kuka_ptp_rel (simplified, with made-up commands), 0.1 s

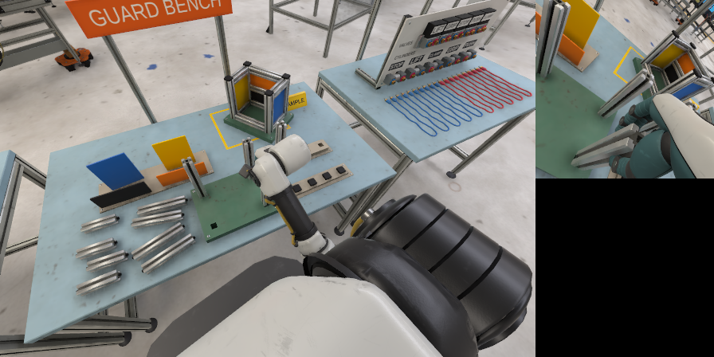R joints -3 7 132 0 -92 12, 384 -269 214, 0 0 -100, 99 -17 0, 24, tips 15 25 124, 24 64 125, 7 64 126, -10 43 56, -22 42 51. Torso joints 455. Base. Head -35 55. Camera 50 -45 766, 47 -33 -82, -57 -82 0

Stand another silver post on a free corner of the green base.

PTP_REL {A1 -0.57, A2 -0.11, A3 -0.50, A4 -0.10, A5 1.28, A6 -0.26}
GRIP(9.0)
